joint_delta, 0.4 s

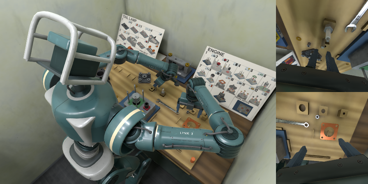R joints 101 61 -109 112 -86 83 29, 404 -283 135, -7 -1 -100, 34 -94 -1, 100. L joints 90 -14 -115 50 -87 97 -27, 502 1 87, 0 50 -87, -100 0 0, 25. Torso joints 356. Base. Camera -129 -464 947, 45 46 -77, 66 -75 -7

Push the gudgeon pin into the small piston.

R441493449406492430593500 B500500500
